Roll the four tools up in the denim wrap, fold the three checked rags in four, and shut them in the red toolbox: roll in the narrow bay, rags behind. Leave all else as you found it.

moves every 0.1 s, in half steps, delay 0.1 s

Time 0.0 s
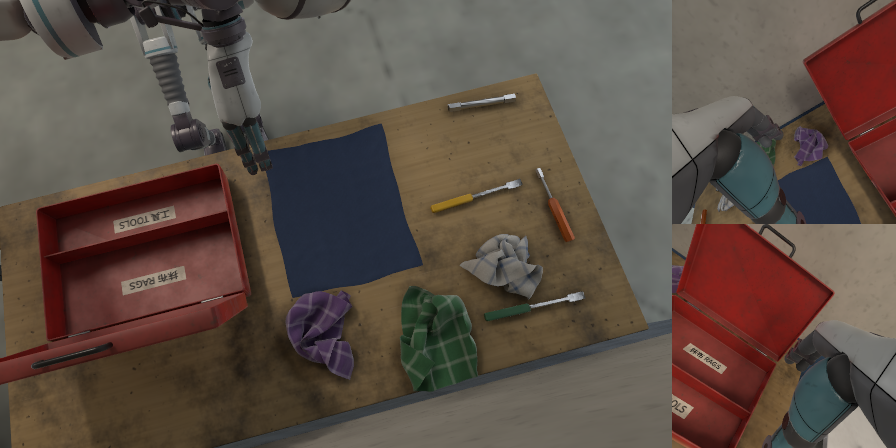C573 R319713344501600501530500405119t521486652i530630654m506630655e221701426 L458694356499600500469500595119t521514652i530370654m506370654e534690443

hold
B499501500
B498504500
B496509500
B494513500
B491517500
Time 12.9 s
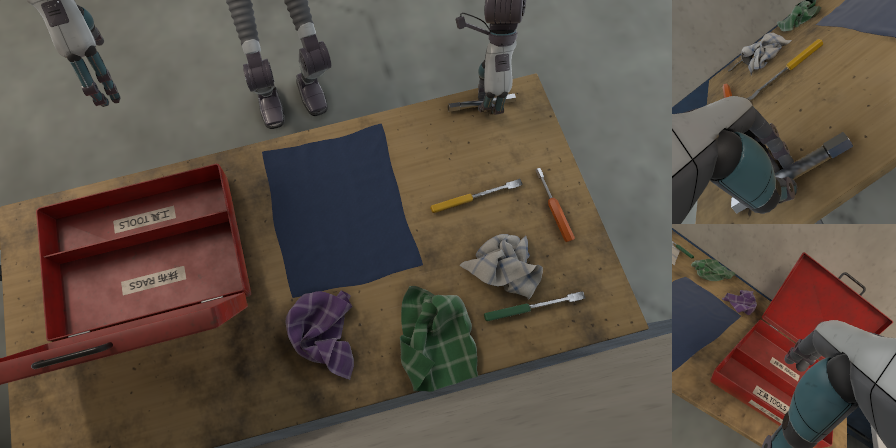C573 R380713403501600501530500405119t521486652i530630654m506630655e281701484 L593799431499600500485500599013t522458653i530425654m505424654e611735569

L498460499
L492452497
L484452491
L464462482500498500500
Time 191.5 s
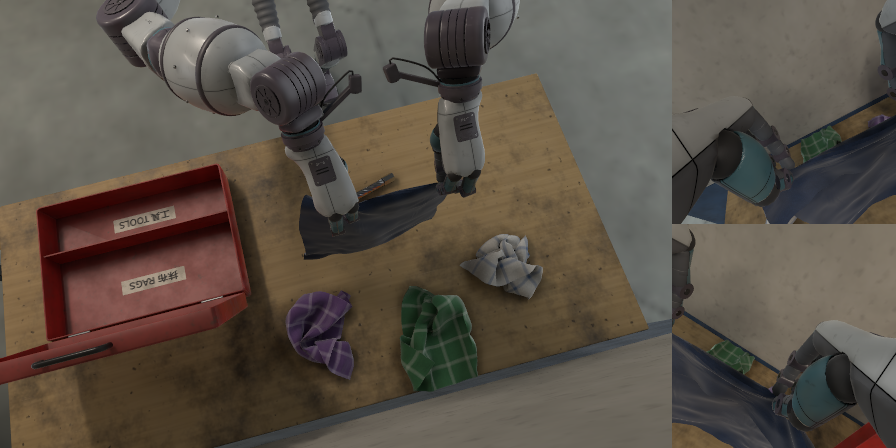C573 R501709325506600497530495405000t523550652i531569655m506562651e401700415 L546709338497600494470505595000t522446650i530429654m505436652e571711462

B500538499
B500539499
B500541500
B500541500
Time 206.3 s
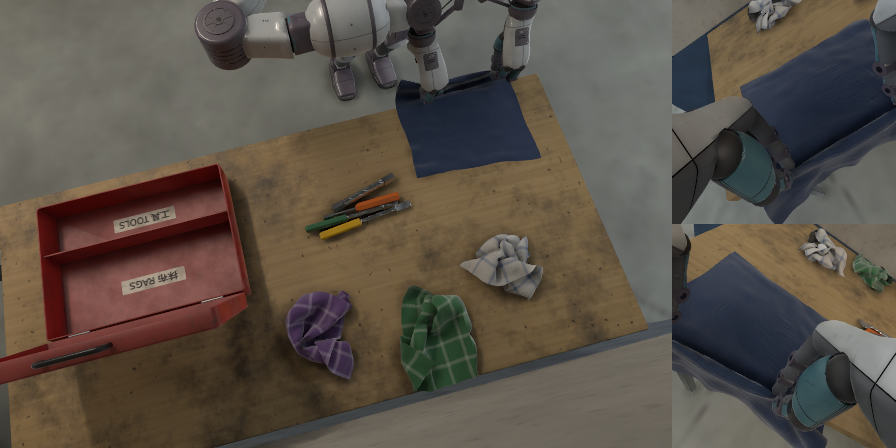C573 R555794439500598522524521405000t523550652i531569655m506562651e432738438 L601794451490598519476479595000t522446650i530430654m506436652e685759542

R500502500
hold
hold
hold
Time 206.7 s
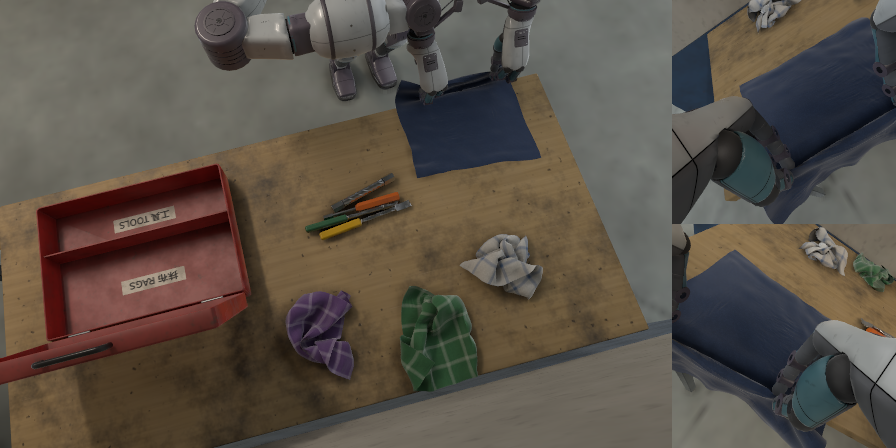C573 R555795439500598522525521405000t523550652i531569655m506562651e432739438 L601795451490598519476479595000t522446650i530430654m506436652e685759542

hold
hold
hold
hold
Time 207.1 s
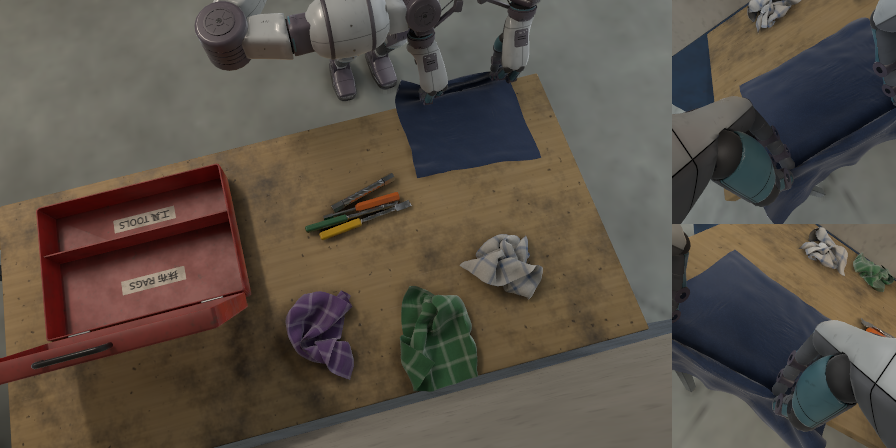C573 R555795439500598522525521405000t523550652i531569655m506562651e432739438 L601795451490598519476479595000t522446650i530430654m506436652e685759542

hold
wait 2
Rt502524490i498481492m500498499
Rt500508496i499494496m500508501
Rt499489500i499510499m500519503
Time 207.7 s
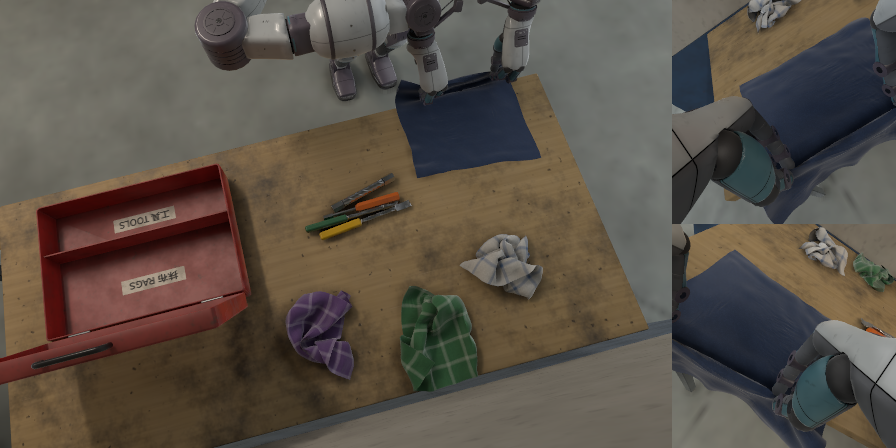C573 R555795439500598522525521405000t523550652i530569655m506562651e432739438 L601795451490598519476479595000t522446650i530430654m506436652e685759542

Rt499480501i500516500m500517502
Rt499477502i500518501m500517502
Rt499486502i500510501
Rt500496501
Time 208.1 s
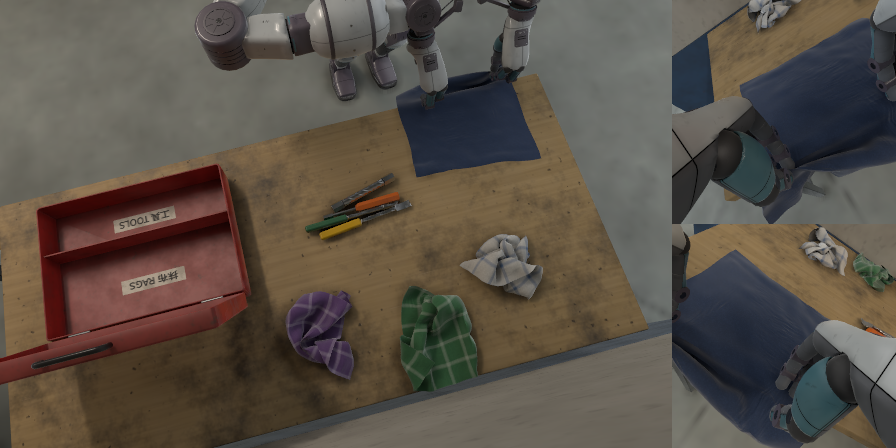C573 R555795439500598522525521405032t522532653i530586654m506583654e432739438 L601795451490598519476479595000t522446650i530430654m506436652e685759542

Ri500499500
Rt500501500
hold
R500498500
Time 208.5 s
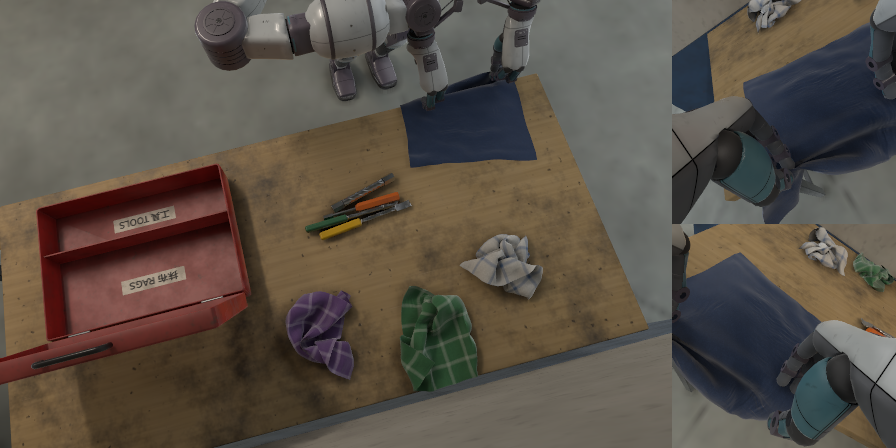C573 R555795439500598522524521405035t522530653i530586655m506586654e432739438 L601795451490598519476479595000t522446650i530430654m506436652e685759542

hold
R500498500
R500496500e500490500
R501490496
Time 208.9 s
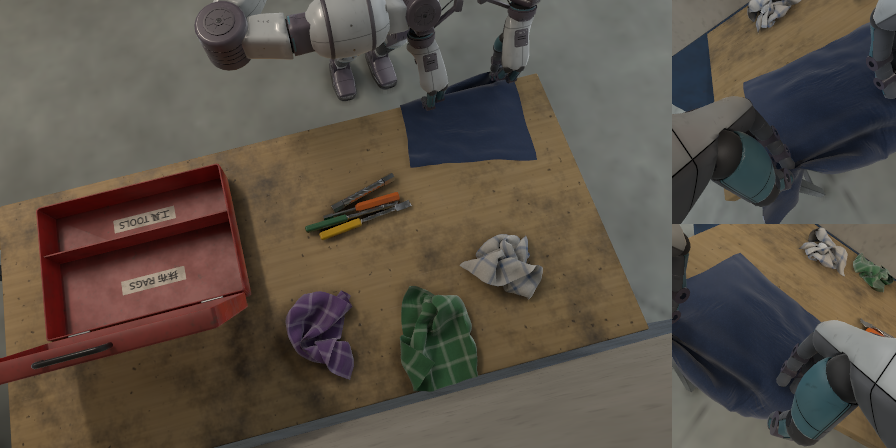C573 R555795439500598522524521405035t522530653i530586655m506586654e432739438 L601795451490598519476479595000t522446650i530430654m506436652e685759542

R503480492
R504470488
R506462485
R505460482
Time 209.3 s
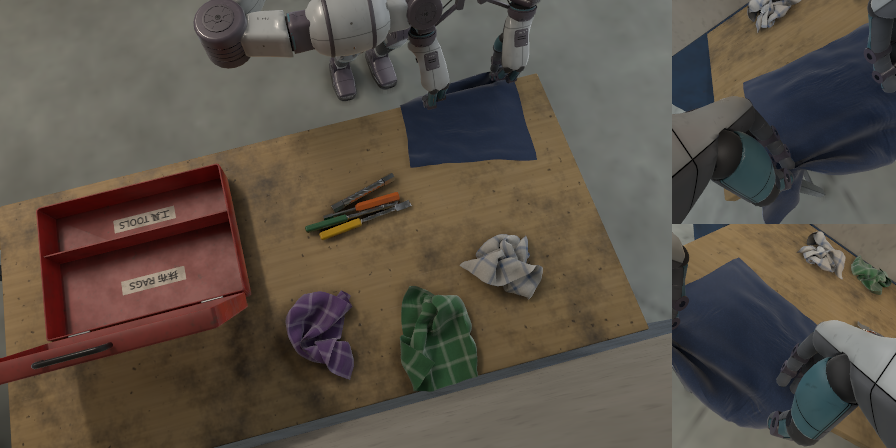C573 R555791438500598522525521405035t522530653i530586655m506586654e433736438 L601795451490598519476479595000t522446650i530430654m506436652e685759542

R504464476498500499500
R504472466496500499500
R502486448493502500500
R501498435492502502500
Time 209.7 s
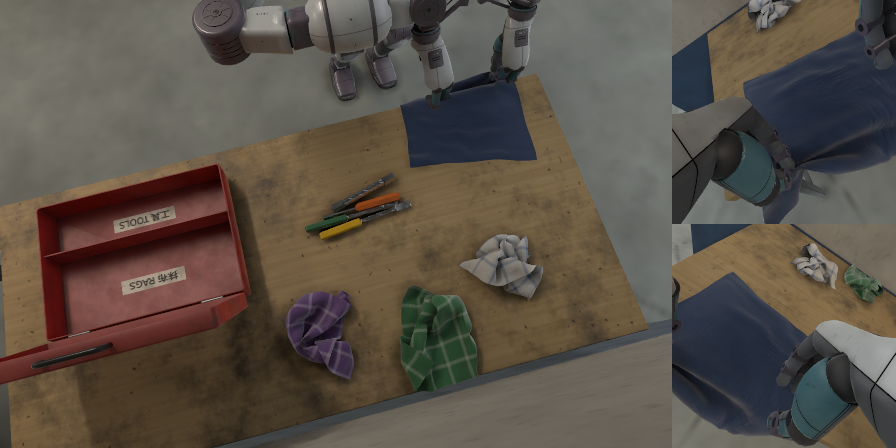C573 R556784433500598521525520405035t522530653i530586655m506586654e433732438 L601795451490598519476479595000t522446650i530430654m506436652e685759542

R500506427492502502500
R500508422490502500500e503498499
R500508422488504499500e506498499
R500508422487504501500e504500498
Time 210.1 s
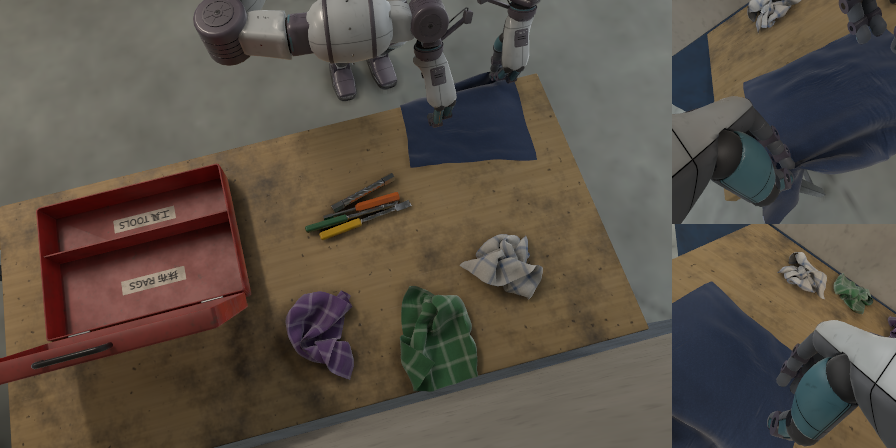C573 R557784418499599515523515404035t522530653i530586655m506586654e434732438 L601795451490598519476479595000t522446650i530430654m506436652e685759542

R499510424487502501500e507504497
R501510425488502499500
R502510431488502499500
R501516445491502499500
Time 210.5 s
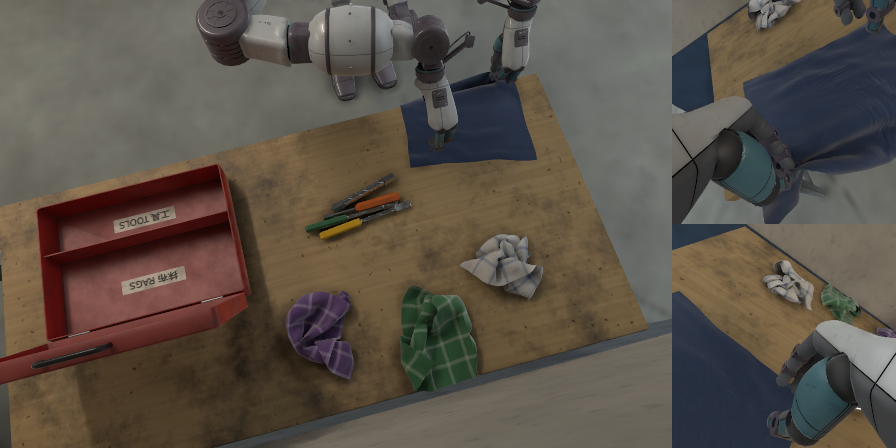C573 R557786402499600508521507403035t522530653i530586655m506586654e435733437 L601795451490598519476479595000t522446650i530430654m506436652e685759542

R502524462494502501500
R504528476
R504530483
R505530486498500499500
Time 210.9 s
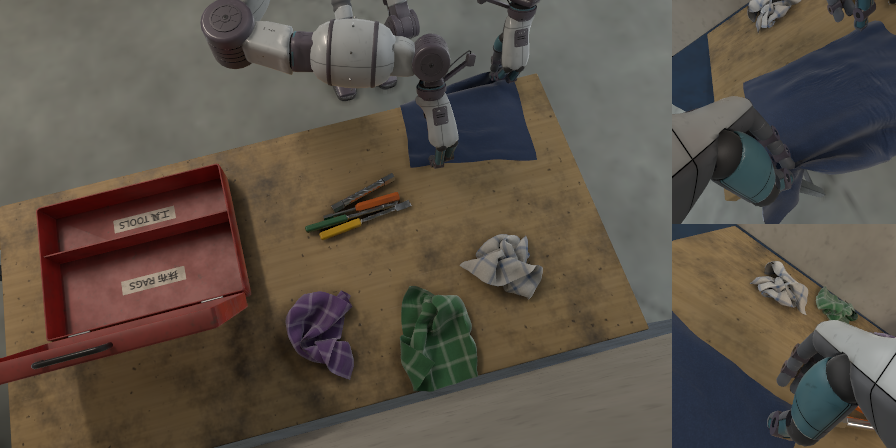C573 R557790393499600504520504402035t522530653i530586655m506586654e437735436 L601795451490598519476479595000t522446650i530430654m506436652e685759542

R504532488
R504528488
R503522492
R501512496
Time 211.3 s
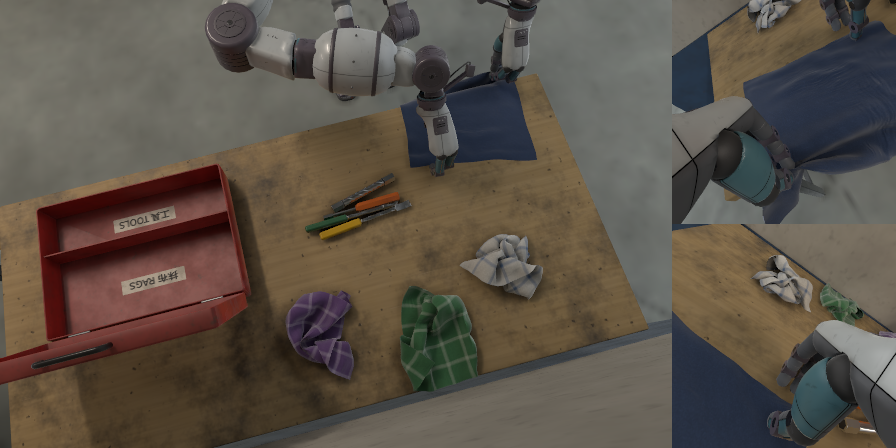C573 R558797390499600504520504402035t522530653i530586655m506586654e438738436 L601795451490598519476479595000t522446650i530430654m506436652e685759542

L500500500
hold
hold
hold
